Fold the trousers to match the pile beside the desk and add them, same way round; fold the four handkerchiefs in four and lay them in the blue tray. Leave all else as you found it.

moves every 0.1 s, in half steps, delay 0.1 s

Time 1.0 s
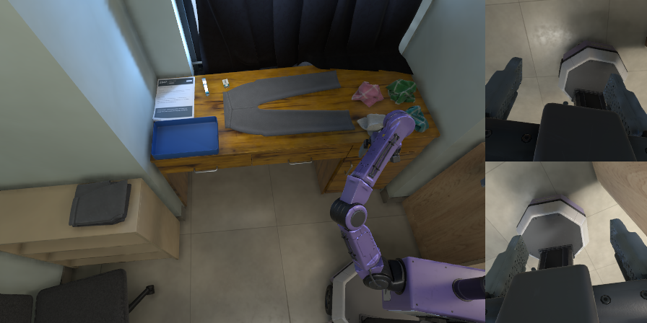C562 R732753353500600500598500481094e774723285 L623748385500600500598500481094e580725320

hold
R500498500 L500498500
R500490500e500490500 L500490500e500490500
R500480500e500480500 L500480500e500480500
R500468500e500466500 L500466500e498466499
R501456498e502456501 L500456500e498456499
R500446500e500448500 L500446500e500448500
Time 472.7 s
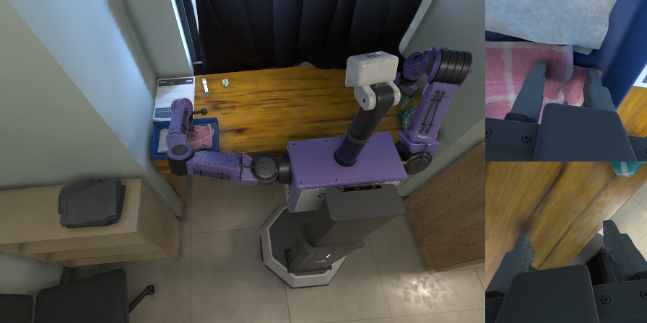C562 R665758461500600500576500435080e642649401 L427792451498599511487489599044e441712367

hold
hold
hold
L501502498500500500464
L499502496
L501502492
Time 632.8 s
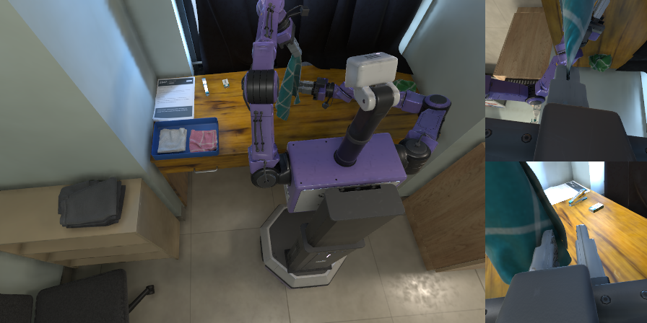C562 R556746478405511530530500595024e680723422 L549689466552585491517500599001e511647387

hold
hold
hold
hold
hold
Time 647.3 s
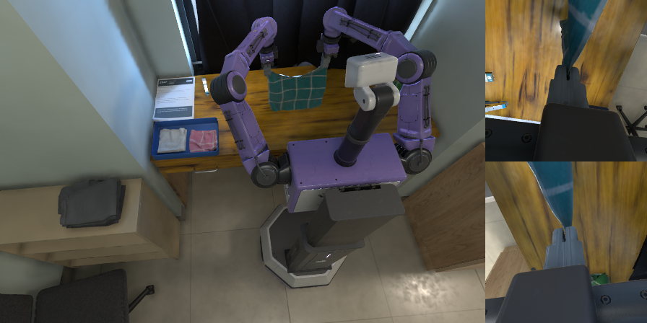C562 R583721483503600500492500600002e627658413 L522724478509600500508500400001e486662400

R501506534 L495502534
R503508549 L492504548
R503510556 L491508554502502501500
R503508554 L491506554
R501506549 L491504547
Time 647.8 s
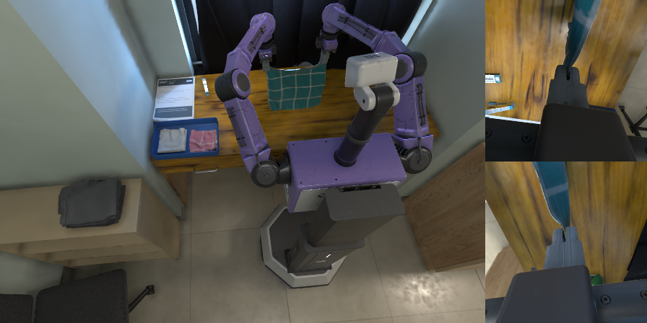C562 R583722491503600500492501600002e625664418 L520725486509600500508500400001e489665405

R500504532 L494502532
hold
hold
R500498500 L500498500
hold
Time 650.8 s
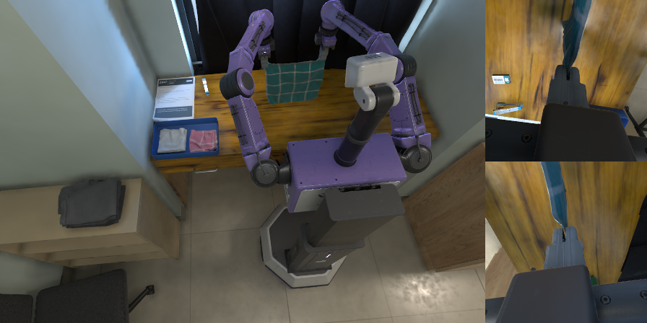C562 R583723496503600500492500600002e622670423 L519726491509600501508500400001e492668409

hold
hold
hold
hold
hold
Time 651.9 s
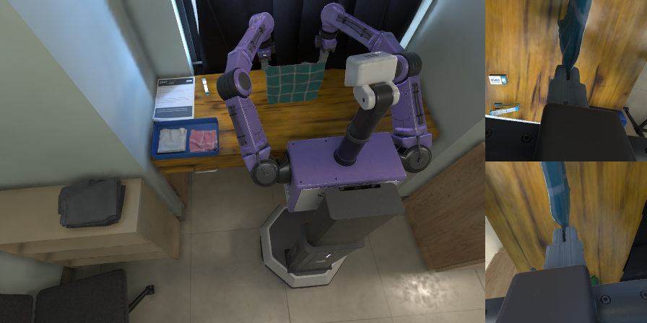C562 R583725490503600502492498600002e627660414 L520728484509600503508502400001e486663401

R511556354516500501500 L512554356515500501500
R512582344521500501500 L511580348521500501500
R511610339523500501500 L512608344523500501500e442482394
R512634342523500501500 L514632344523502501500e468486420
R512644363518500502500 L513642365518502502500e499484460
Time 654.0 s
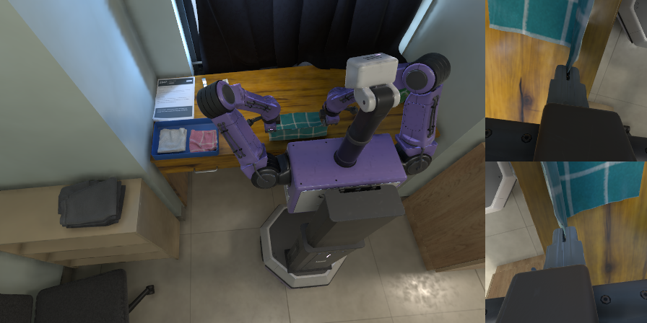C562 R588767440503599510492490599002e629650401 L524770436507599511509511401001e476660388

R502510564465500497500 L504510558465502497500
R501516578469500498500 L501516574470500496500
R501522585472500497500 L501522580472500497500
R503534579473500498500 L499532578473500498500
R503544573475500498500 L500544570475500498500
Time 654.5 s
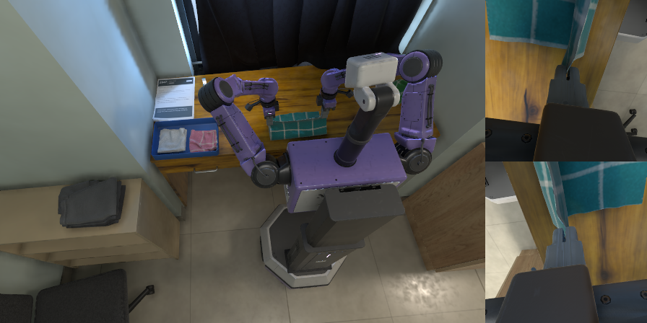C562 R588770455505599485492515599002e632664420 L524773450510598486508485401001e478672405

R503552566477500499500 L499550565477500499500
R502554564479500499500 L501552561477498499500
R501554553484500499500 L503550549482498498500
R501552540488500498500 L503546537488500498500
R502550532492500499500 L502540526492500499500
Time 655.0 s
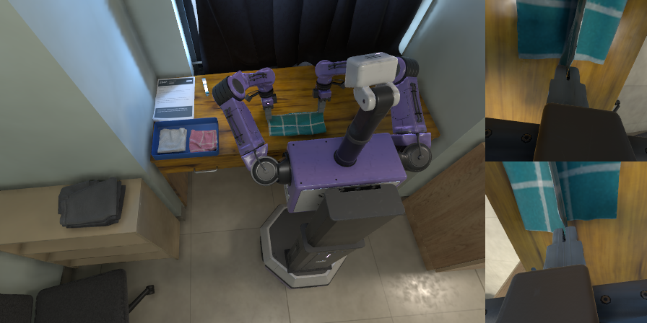C562 R589781469506595469492531595002e628684431 L525784463511594469508468406001e486687418

R501548528494500500500 L502538520494500500500
R503550528494500500500 L502538520494500500500
R503548528494500498500 L502538520494500500500
R502534520496500499500 L501526515
L500514506
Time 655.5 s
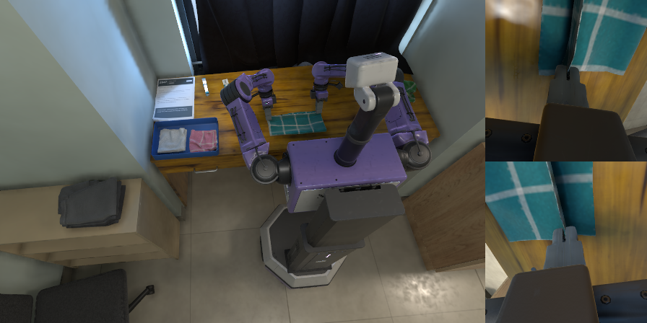C562 R589791474507593464492536593002e625695435 L525791467512593465507464407001e490694422

hold
hold
hold
hold
R500500500498500499522 L500500500500500500522
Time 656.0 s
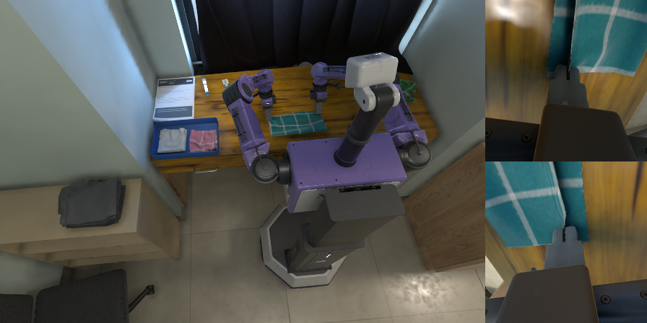C562 R589793475507593464492537593002e624698435 L525793468512593464508463407001e491696423

hold
R500498500 L500498500
hold
hold
hold
R500498500502500501500 L500498500
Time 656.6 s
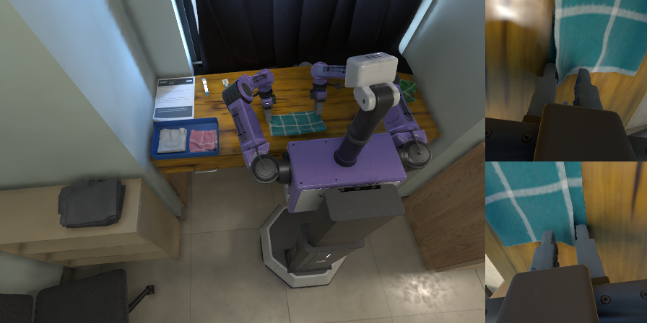C562 R589793476507593463493537592024e624698435 L525793468512593464508463407023e491696423

R501498511508500501500 L499498510506500500500
R501496523514500503500 L495496522513500500500
R500498532520500503500 L494496532518500502500e489494494
R501496536523500501506 L491496535523500501506e487490494
R503482530527500502500 L491482528527500502500e480472485
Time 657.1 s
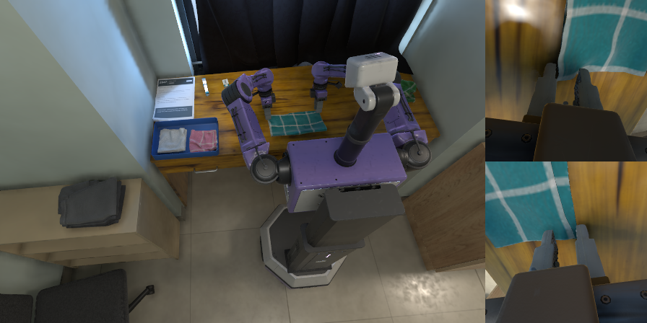C562 R589792480506596473492528596030e624696435 L524792472511595472508472404030e490695422

R506462521531500502500 L487464519531500502500
R509446511535500503500 L489446509535500503500
R513440504535500503526 L488438504535498503508
R525448500525512502500 L494452498527492502500
R541464497515526501500 L497474495514482503500
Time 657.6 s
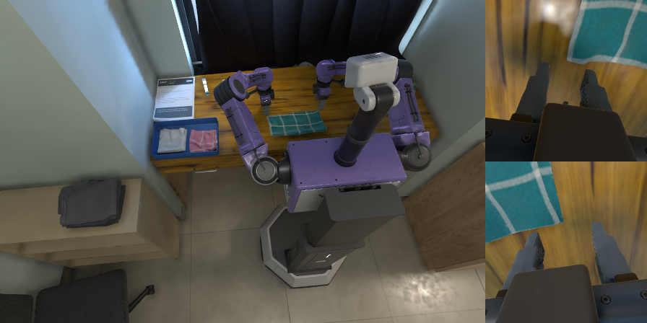C562 R591784483504600494492507599056e627683431 L522784475509599494509493401037e485685417

R554478497504538499500 L501494492504474501500
R560484497503542499500 L501500492499470502500
R561484495500542500500 L503502491497468501500
R560484490500542500500 L502500488497468503500
R562484491500542500500 L504500489497470501500
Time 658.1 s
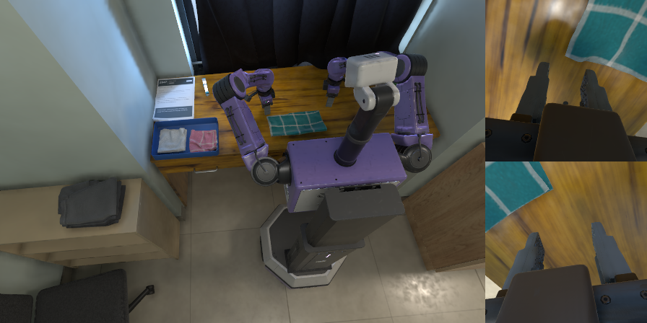C562 R602779482503600497519502598056e632673426 L522782473508600499528496404037e485678413

R561484493501544498500e528478484 L504500489499470502500
R561484495501544498500e528478484 L501502490499470502500
R561484493501544498500e527480484 L501502490499470502500
R561482493500542500500e523478482 L501500490499470502500
R561484493500542500500 L504500489499468502500
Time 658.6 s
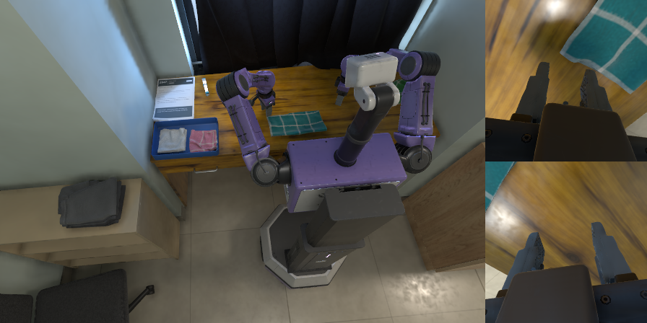C562 R616775481502600497552501585056e639667422 L522782471507600500551496414037e489675412

R561482493500542500500 L502500488499468504500
R559484492500542500500 L502500488497470501500
R559484494503542499500 L501500490497470501500
R559484492501544498500 L501500490497470501500
R561484495501544498500 L501502490499468502500
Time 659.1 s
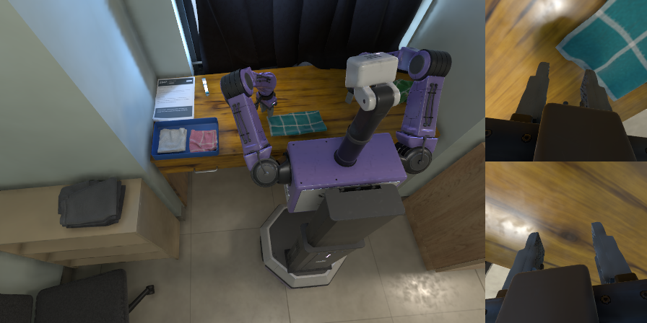C562 R629771479502600497576501564056e643663418 L523782468506600500569496428037e493671412

R561484493500542500500 L502500488499470502500
R561484493502542501500 L504500489499470502500
R561484493502542501500 L504500489499470502500
R561482493501544498500 L502500488499468502500
R561484493501542498500 L501500490499468502500
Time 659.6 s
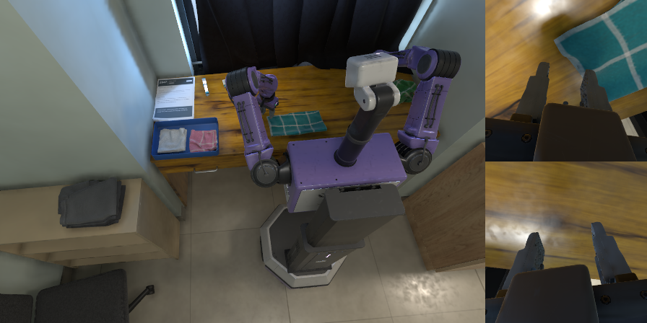C562 R641768478501600498592500540056e646660415 L523782466504600501583497444037e496669411

R561484493500542500500 L501500490499470502500
R561484493500542500500 L501502490497470501500
R561484493500544500500 L502502488497470501500
R561484495501544498500 L504500489497470501500
R561484495503542499500 L502500488499470502500
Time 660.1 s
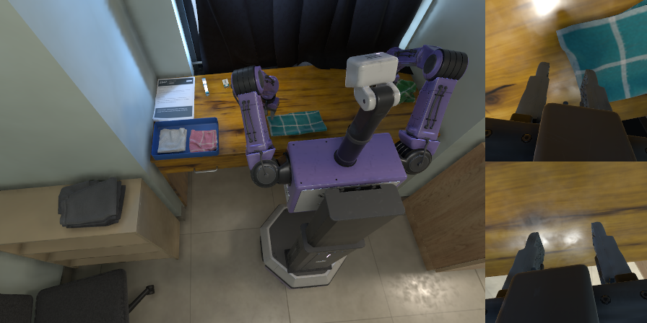C562 R654765477500600498600500509056e649659412 L524783464503600500593497464037e501667410

R561484495503542499500 L501500490499468504500e518492496
R561484493500542500500 L502502488499468504500
R561482493500542500500 L502500488499470502500
R561482495500542500500 L502500488499470502500
R559484494503544499500 L501500490499470502500
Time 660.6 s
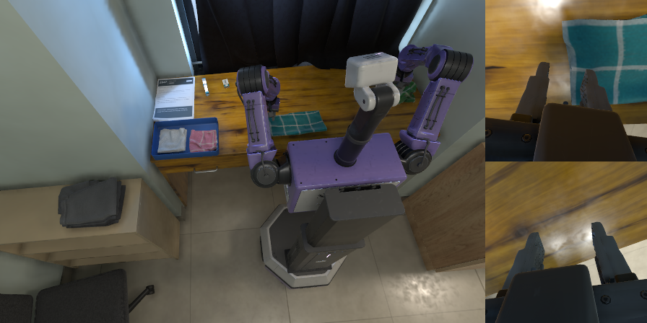C562 R669761476500600499597500474056e652658410 L524783461501600500599499489037e506664409

R559484492501544498500 L502502488499468502500
R559484492501542498500 L501502490499470502500
R546488494500530500500 L503500492499478502500
hold
R508498501500506500500
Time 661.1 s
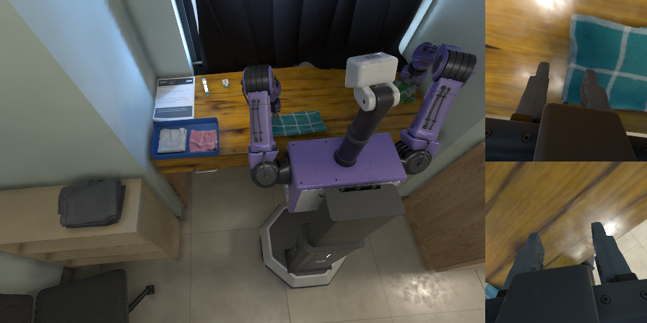C562 R679758474500600499587500451056e654657409 L525783460500600500600500507037e509663409

hold
L498500499
hold
L505508497499500497500
L520532492499500496500
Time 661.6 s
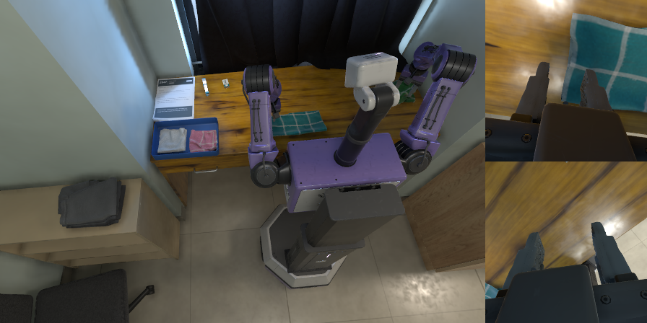C562 R679758475500600499586500449056e654658409 L525783459500600500600500508037e510663408

L527552488500500494500
L522562490
L512552496
L504532499
L500514500
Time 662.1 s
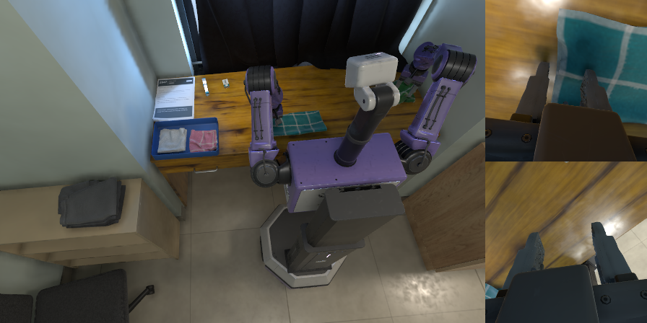C562 R680758475500600499586500449056e654658409 L528794458502600499600498508037e512669414

hold
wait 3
L500502500
L500506500
L500508500
L501508498
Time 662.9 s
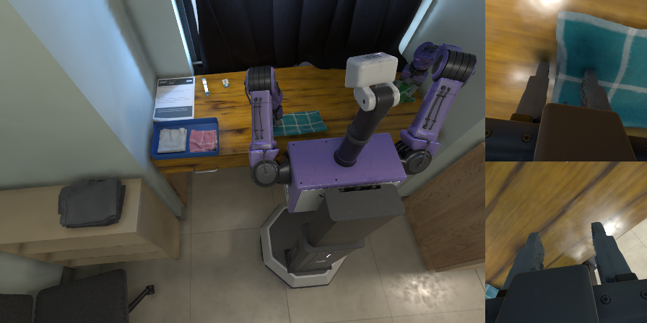C562 R679758475500600499586500449056e654658409 L528794458503600500600497508037e512670414

L500508500
L500508500
hold
hold
hold
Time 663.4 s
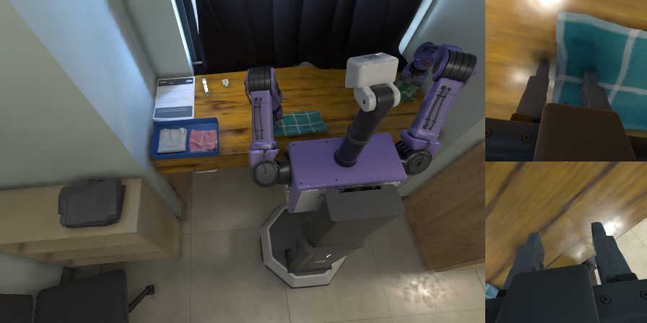C562 R680758474500600499586500449056e654658409 L528795458503600500600497508037e512670415

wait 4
L500506500
hold
hold
hold
R500500500 L500506500499500502500
hold
hold
L500508500499500502500
hold
L500506500
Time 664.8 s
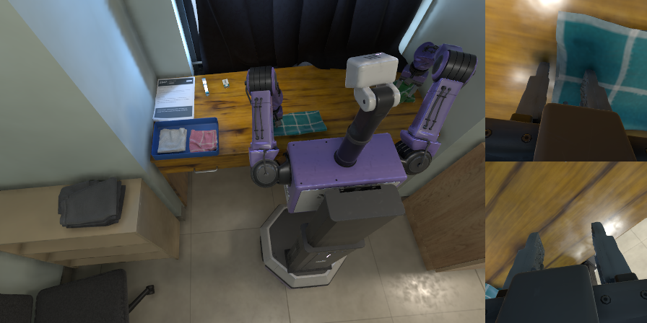C562 R680758474500600499586500449056e654658409 L528795458502600500600498508037e512670415

hold
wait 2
L500506500499500504500
hold
hold
L500508500
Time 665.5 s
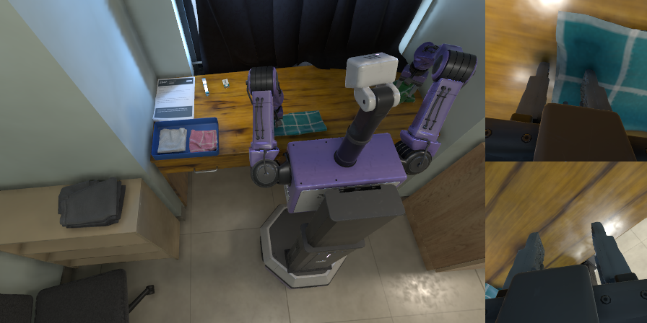C562 R680758474500600499586500449056e654658409 L528795458501600500600499508037e513670415

hold
L500506500
hold
hold
L500506500500500500500
L501506498501500498500
L501506498501500496500
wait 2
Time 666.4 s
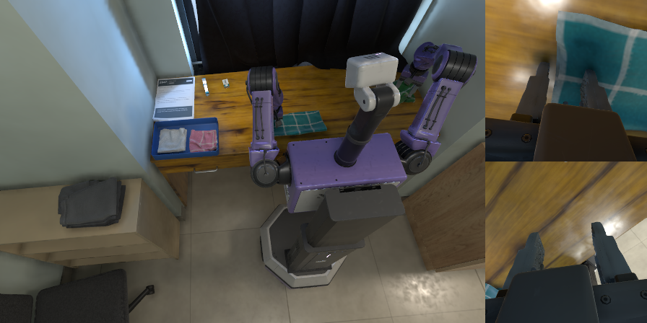C562 R680758474500600499586500449056e654658409 L528795458502600500600498508037e513670414

hold
L500506500
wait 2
L500506500498500499493
hold
L501506498500500500492
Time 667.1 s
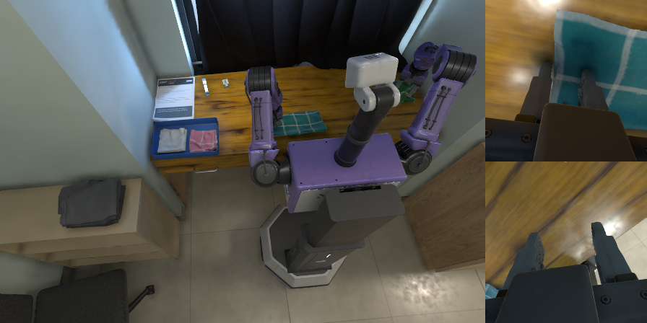C562 R680758474500600499586500449056e654658409 L529795458503600500600497508030e511670415

hold
L498508499500498500493
L498506499
L496506499499500497491
L498508499498500499491
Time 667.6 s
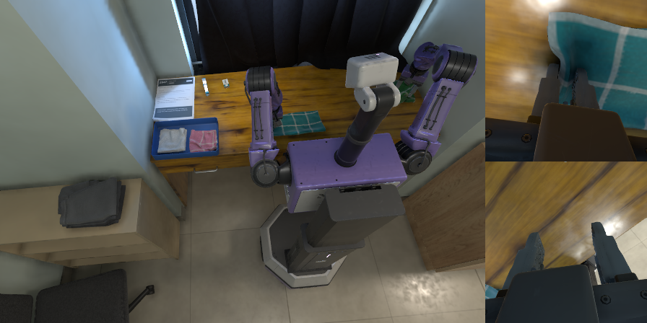C562 R680758474500600499586500449056e654658409 L529795458504600500600496508008e511670415

L496508499500500500495
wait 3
L498506499
hold
hold
L494492500499500502500
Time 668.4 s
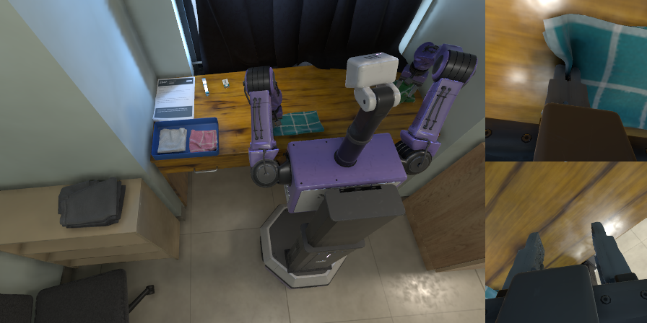C562 R680758474500600499586500449056e654658409 L529795458504600500600496508003e511670414

L488484498498502506500
L485474499497502508500
L486470497499502508500
L496464499500500513500
L508462501498500518500
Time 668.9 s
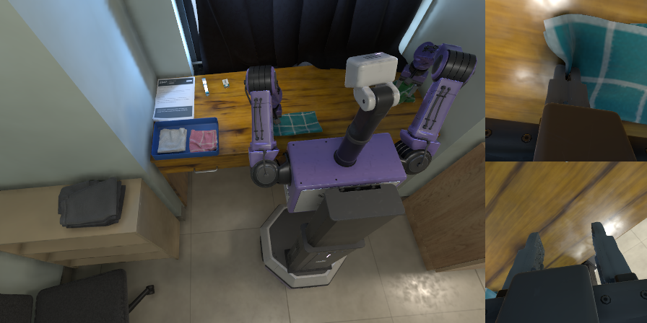C562 R679758474500600499586500449056e654658409 L526790458499600500600501508003e513667412

L516460501497500522500
L518462502499500523500
L515472501499500516500
hold
hold
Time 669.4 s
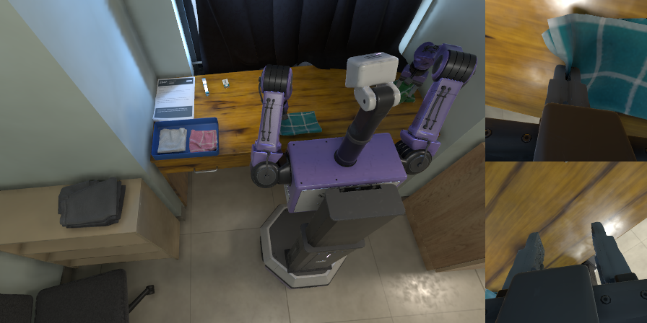C562 R680758474500600499586500449056e654658409 L530783458486599498599514507003e524663408

hold
hold
hold
Le484500503
Le456504511
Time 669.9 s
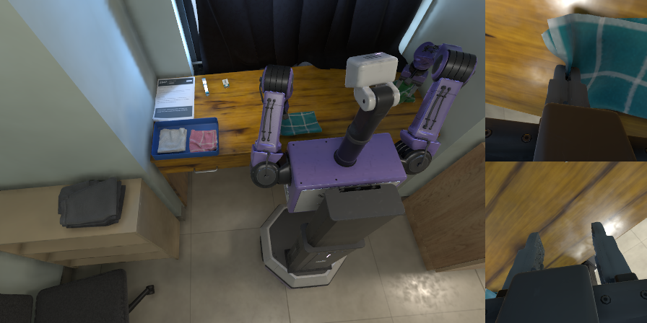C562 R680758474500600499586500449056e654658409 L529783458486599498599514507003e524663408

Le432508515
Le416514518
Le410522518
Le408530518
Le406538515
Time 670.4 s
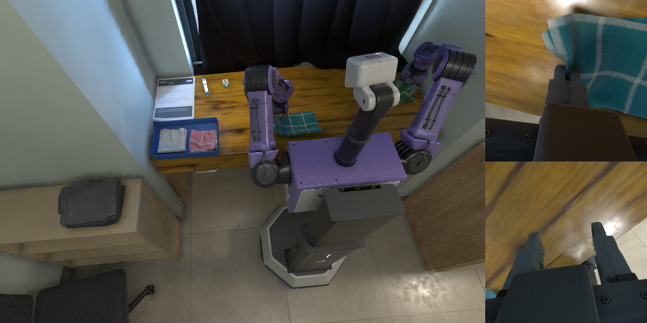C562 R679758475500600499586500449056e654658409 L529783458486599498599514507003e511665411

L496500501e405544513
L465504499503500492500e397540500
L430510496503500486500e385528479
L401516493503500480500
L391516491503500478500
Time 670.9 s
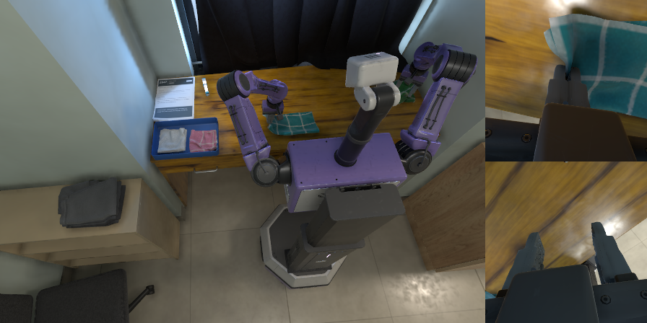C562 R680758475500600499586500449056e654657409 L520785458492600499599508507003e484674410

L393512492501498484500
L402506491e420520450
L406502492
L408500493500500500500
L408500493
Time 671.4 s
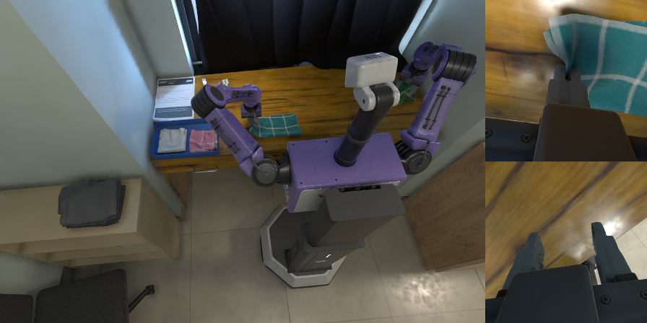C562 R680758474500600499586500449056e654658409 L501786456500600500600500508003e468678401

L410500493499500502500
L434492495499500510500e480500477
L463484498497500520500e511482497
L485476499499500527500
L498476499498500531500
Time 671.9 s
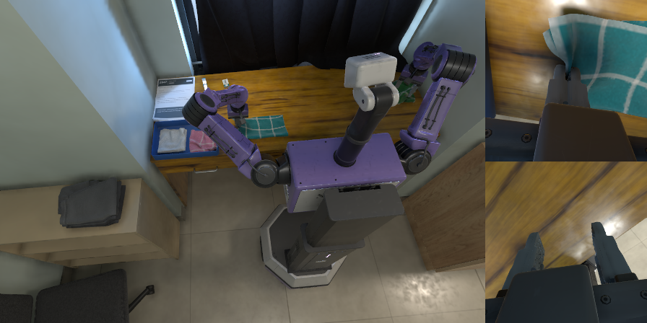C562 R679758474500600499586500449056e654658409 L486785455494600500599506508003e462679394

L506476500497500535500
L516478501496500539500
L523478501497500541500
L527478502497500541500
L529476501498500544500e602476542
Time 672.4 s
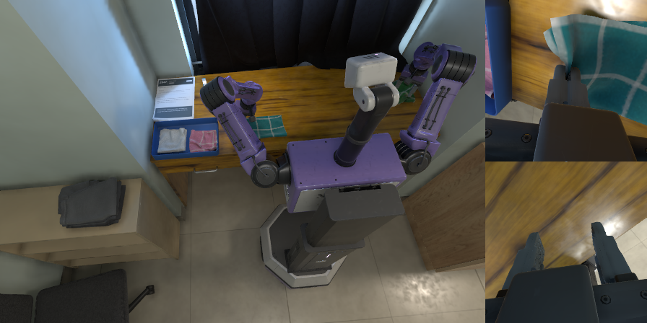C562 R679758475500600499586500449056e654658409 L488780455468595497594532508003e477670402

L529478501496500543500e603486538
L533482502497500541500
L539488504496500537500
L545494504496500537500
L547496503497500535500
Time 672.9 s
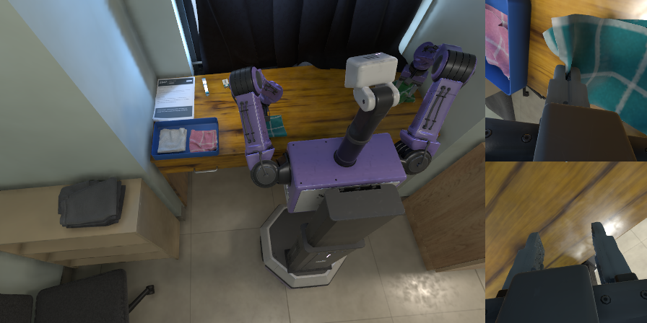C562 R679758474500600499586500449056e654658409 L496776456441581495581559507003e499667410

L550496502499500535500e599528526
L548496501499500534500e583532523
L535498501498500525500e556528516
hold
hold
